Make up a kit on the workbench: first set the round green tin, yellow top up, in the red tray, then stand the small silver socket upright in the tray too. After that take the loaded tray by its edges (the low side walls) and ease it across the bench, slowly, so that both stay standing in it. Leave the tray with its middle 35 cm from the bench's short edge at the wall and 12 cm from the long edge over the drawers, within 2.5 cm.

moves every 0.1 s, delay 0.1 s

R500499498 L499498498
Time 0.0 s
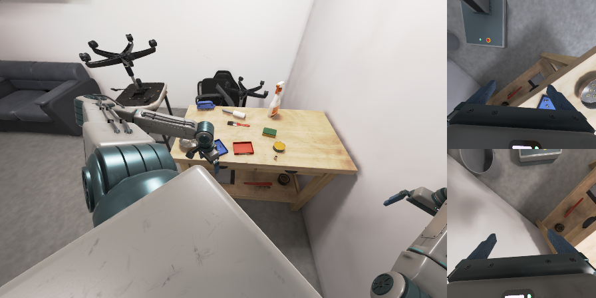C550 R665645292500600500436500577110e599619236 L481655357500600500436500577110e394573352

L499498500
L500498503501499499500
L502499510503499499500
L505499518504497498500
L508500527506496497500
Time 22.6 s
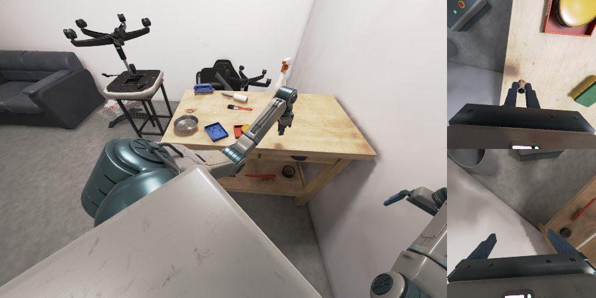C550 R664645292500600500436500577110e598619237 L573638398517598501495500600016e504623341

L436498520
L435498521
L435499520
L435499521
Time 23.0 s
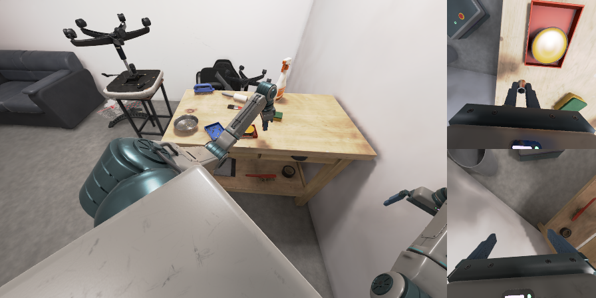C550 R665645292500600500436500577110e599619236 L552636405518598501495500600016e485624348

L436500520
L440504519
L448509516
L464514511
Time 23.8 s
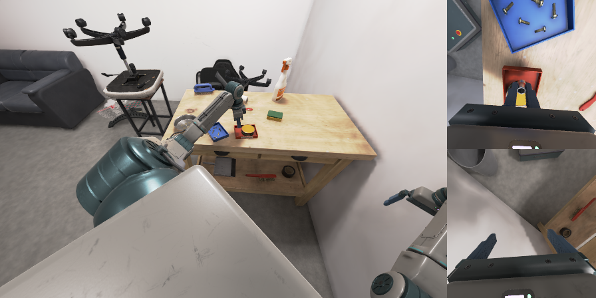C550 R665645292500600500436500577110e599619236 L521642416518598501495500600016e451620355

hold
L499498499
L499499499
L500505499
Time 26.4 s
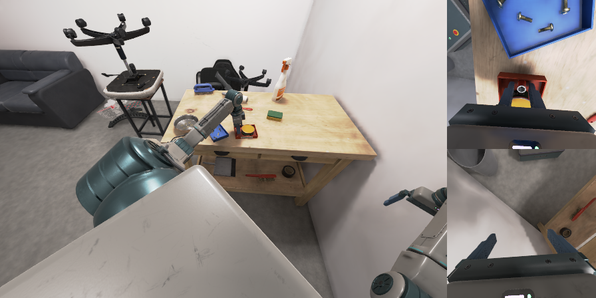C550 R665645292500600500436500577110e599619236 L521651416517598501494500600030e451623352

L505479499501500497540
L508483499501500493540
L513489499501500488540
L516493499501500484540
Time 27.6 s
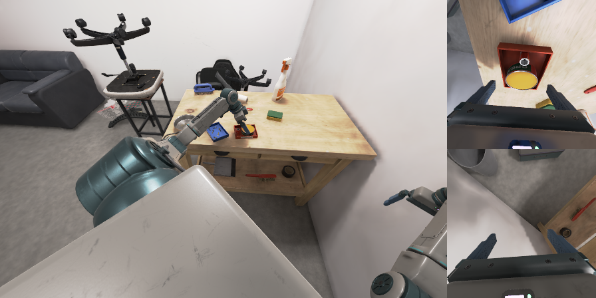C550 R665645292500600500436500577110e599619237 L533643416549587503494500600110e444620353

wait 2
L499505499
L500512499500501499500
L500520499
L500523499
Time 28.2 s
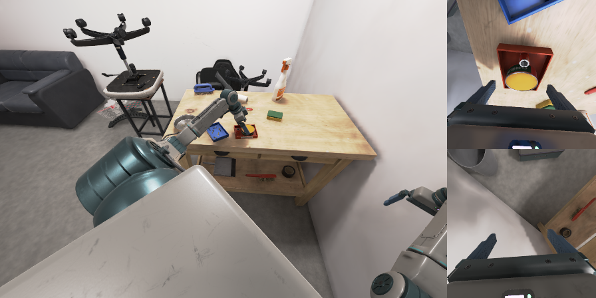C550 R665645292500600500436500577110e599619237 L533645416550587503495500600110e443621353

L500520499
L500515498
L500508499
hold
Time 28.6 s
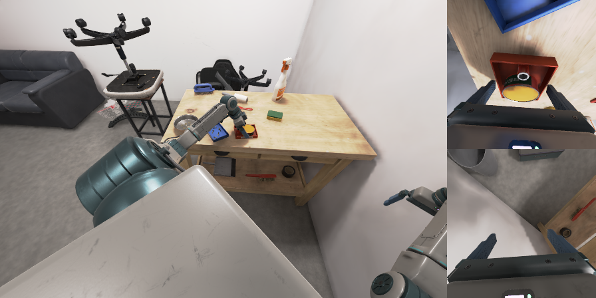C550 R665645292500600500436500577110e599619236 L533652416550586502495500600110e444623350

hold
L499498499500500500493
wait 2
L500498498
hold
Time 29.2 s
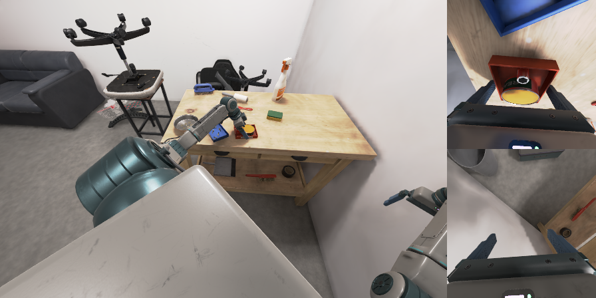C550 R665645292500600500436500577110e599619237 L533653416550586502495500600110e444624350

L500498498501500500493
hold
L500498499500500500493
hold
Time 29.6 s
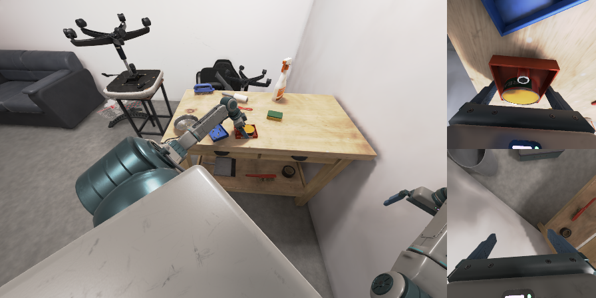C550 R665645292500600500436500577110e599619237 L533653416550586502495500600100e444624350

hold
L500498499501500500504
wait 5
L501498498
L502498498
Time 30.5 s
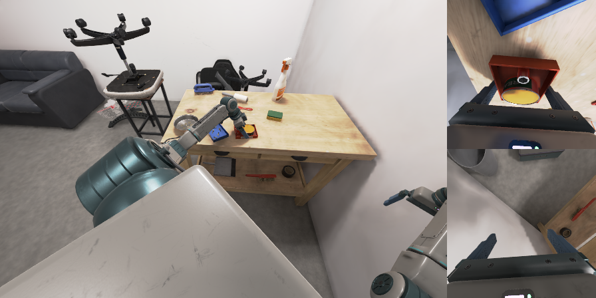C550 R665645292500600500436500577110e599619237 L533653416550586502495500600100e444624350

L505498498500499500500
L508498498
L510498498
L512498498501499500500
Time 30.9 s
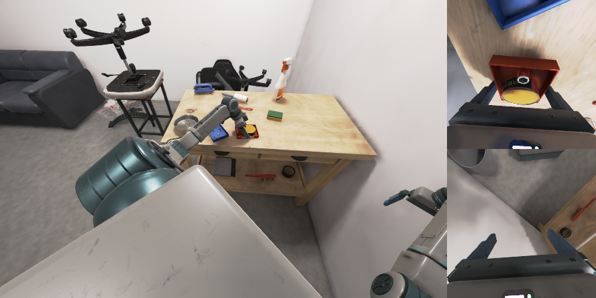C550 R665645292500600500436500577110e599619236 L535653416550586502494500600100e446624350

L514498498
L517498498501498500500
L518498497
L518498498
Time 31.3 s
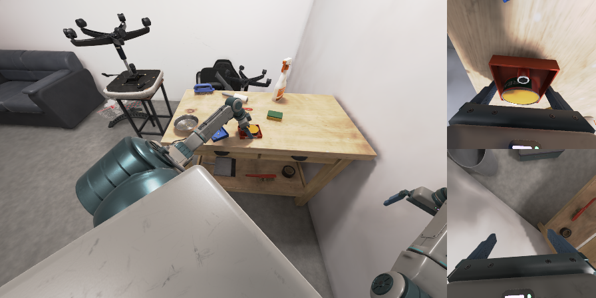C550 R665645292500600500436500577110e599619237 L540653416550586504493500600100e451626349

L518498498500499500500
L518498498
L518498497500499500500
L518498497
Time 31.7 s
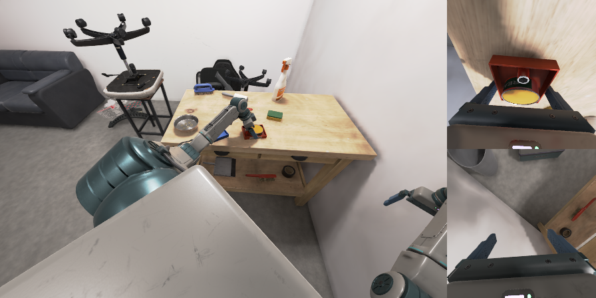C550 R665645292500600500436500577110e599619237 L546653415550587504492500600100e458627349

L518498497501499500500
L519498498
L519498498501499500500
L519498498500499500500
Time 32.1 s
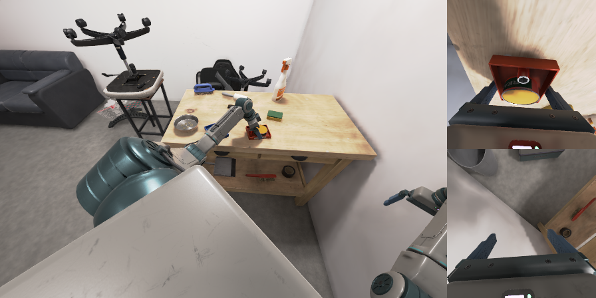C550 R665645292500600500436500577110e599619237 L552653415550587505491500600100e464628348

L518498498500498500500
L518498498
L518498498
L518498497501499500500
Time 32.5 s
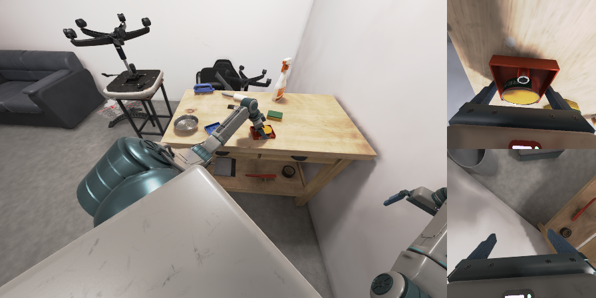C550 R665645292500600500436500577110e599619237 L559653415550587505489500599100e471628347

L518498497
L518498497
L518498498500499499500
L518498498
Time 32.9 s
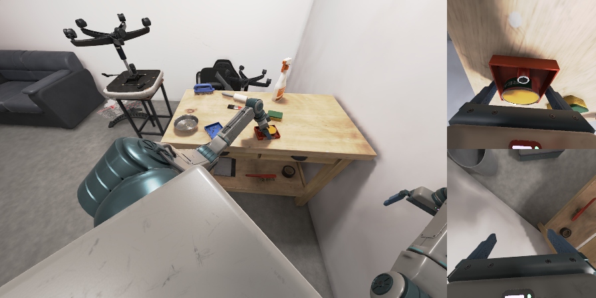C550 R665645292500600500436500577110e599619237 L565653414550587506489500599100e478628346

L518498498500498499500
L518498498
L519498498
L518499497501499500500
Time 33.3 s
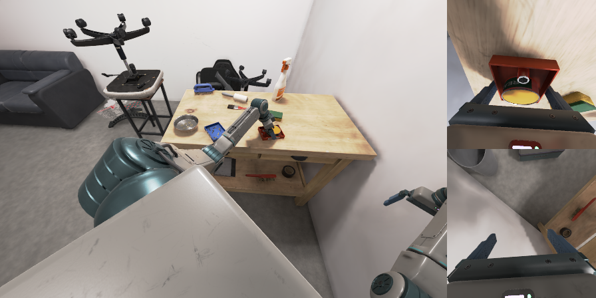C550 R665645292500600500436500577110e599619237 L571653414550586506487500599100e484628345

L518498498
L518498498
L518498498500499500500
L518498498
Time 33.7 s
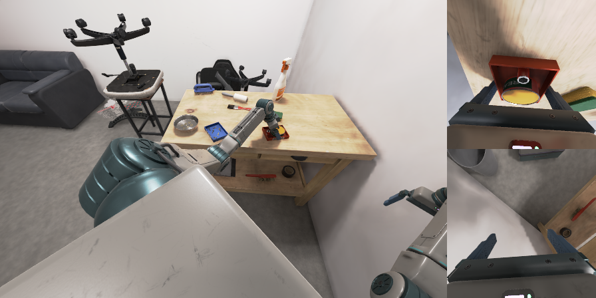C550 R665645292500600500436500577110e599619237 L577653414550586507486500599100e490626344

L518498498
L518498498501499500500
L518498497
L518498497501498500500
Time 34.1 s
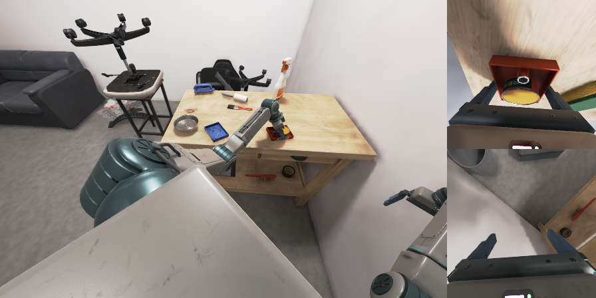C550 R665645292500600500436500577110e599619237 L584653413550586507485500599100e496625344

L518499498
L518499498
L518499498500499500500
L517499498
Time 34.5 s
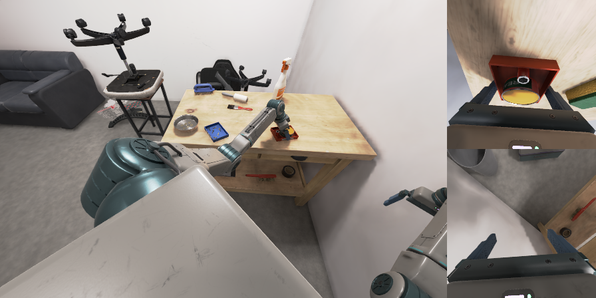C550 R665645292500600500436500577110e599619237 L590653413549586508484500599100e501623343

L518499498
L518498498501499500500
L518498498501498500500
L518499498
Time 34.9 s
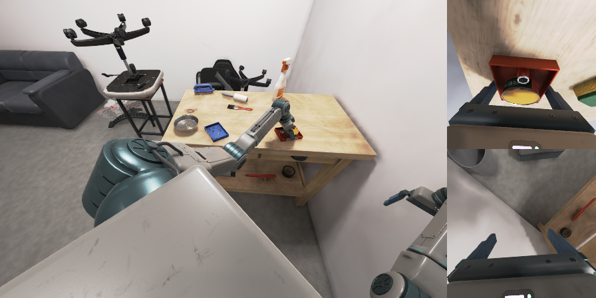C550 R665645292500600500436500577110e599619237 L596653412549587509483500598100e507620342

L518499498
L518499498500499500500
L518499498
L518499498
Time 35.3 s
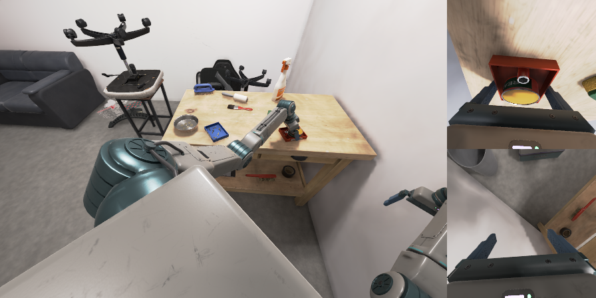C550 R665645292500600500436500577110e599619237 L603653412549586509481500598100e512616342

L518499498501499500500
L517499498
L518499498501498500500
L518499498
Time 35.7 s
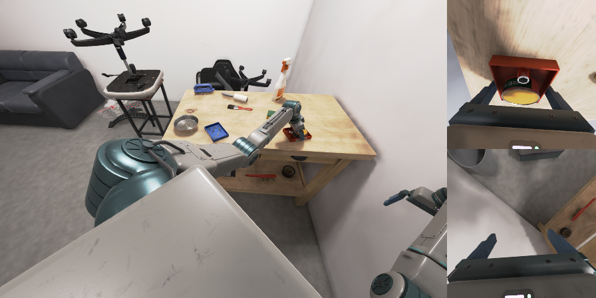C550 R665645292500600500436500577110e599619237 L609653411549586510480500598100e517612342

L518499498
L517499498
L516499498500499500500
L514499498
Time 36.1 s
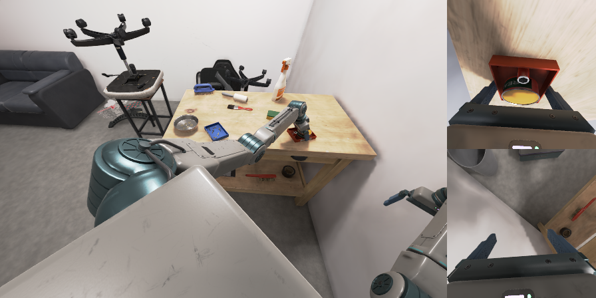C550 R665645292500600500436500577110e599619237 L615653411549586510479500598100e522607342

L512499499501498500500
L509499499
L507499499
L504499499
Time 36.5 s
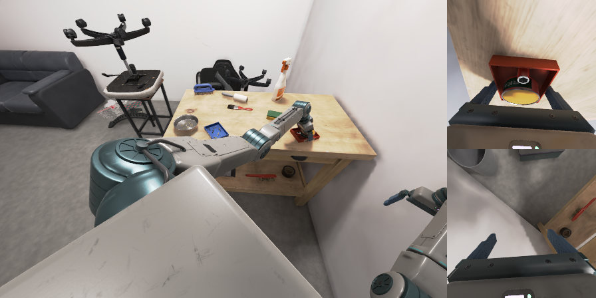C550 R665645292500600500436500577110e599619237 L620653411549586511478500597100e526602342

L502499499
hold
L500499499
hold
hold
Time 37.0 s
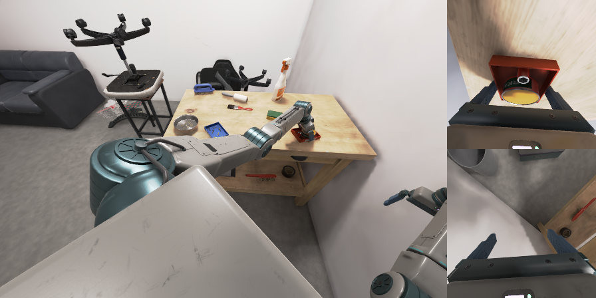C550 R665645292500600500436500577110e599619237 L621653411549586511478500597100e527600342

L500499499501499500510
hold
hold
hold
hold
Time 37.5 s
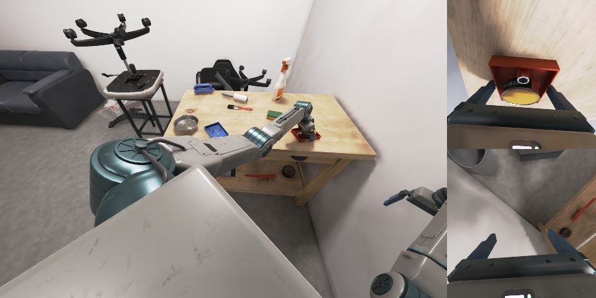C550 R665645292500600500436500577110e598619237 L621654411549586512477500597110e528600342

hold
L498495498
L498491498
L498482498
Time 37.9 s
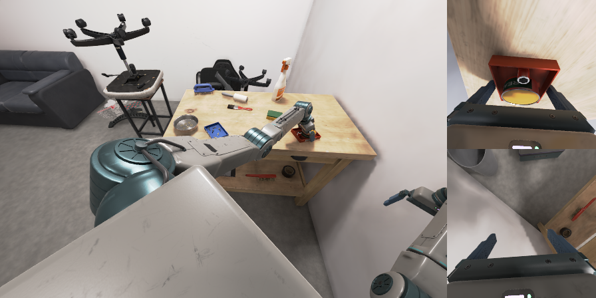C550 R664645292500600500436500577110e598619237 L621653411549586512477500597110e527600342

L499472499
L497462499
L494455498
L488453496
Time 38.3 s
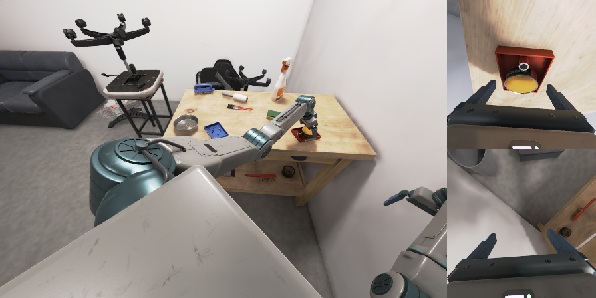C550 R664645292500600500436500577110e598619236 L620644411549586512477499597110e527601342

L483455494
L481462494
L483470495
L488480497
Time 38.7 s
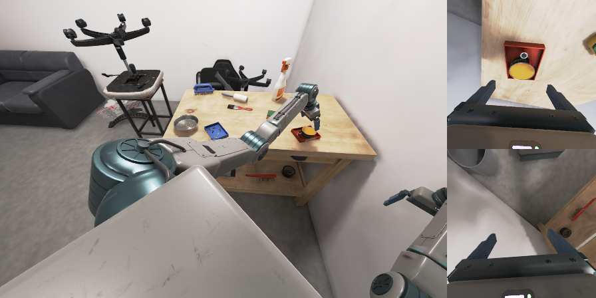C550 R664645292500600500436500577110e598619237 L616630409549586512477499597110e525604342

hold
hold
hold
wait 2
L498498499
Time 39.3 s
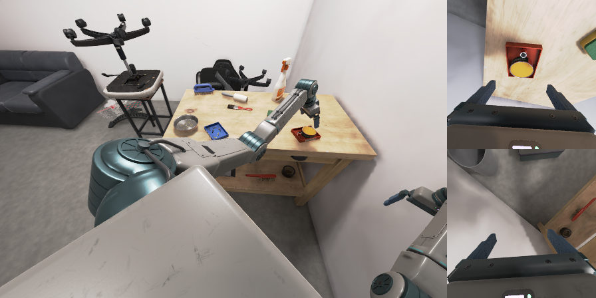C550 R664645292500600500436500577110e598619237 L613626409549586512477499597110e523605342

hold
hold
hold
hold
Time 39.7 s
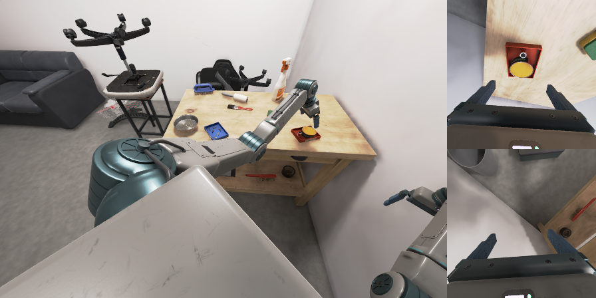C550 R664645292500600500436500577110e598619237 L613626409549586512477499597110e523605342

hold
hold
hold
hold
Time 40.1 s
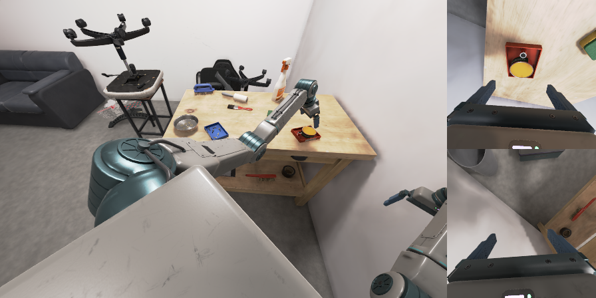C550 R664645292500600500436500577110e598619237 L613626409549586512477499597110e523605342

hold
hold
hold
hold
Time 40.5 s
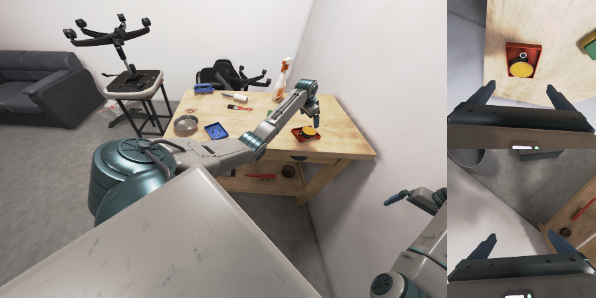C550 R664645292500600500436500577110e598619237 L613626409549586512477499597110e523605342

done
